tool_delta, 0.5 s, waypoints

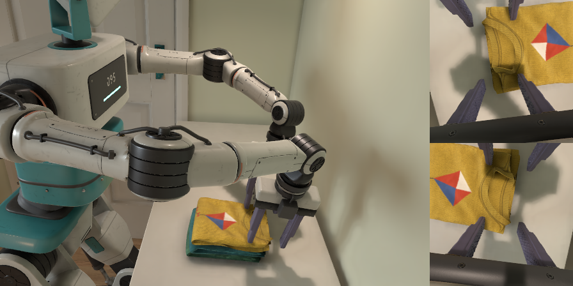R 147 562 623, -14 97 18, 99 15 -2, 66. L 149 562 749, -15 98 -10, -99 -15 2, 66. Base. Camera 630, 2 45 89, 100 -5 0

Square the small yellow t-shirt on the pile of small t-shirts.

R501502500499500500500 L500498498501500500500 B500500500
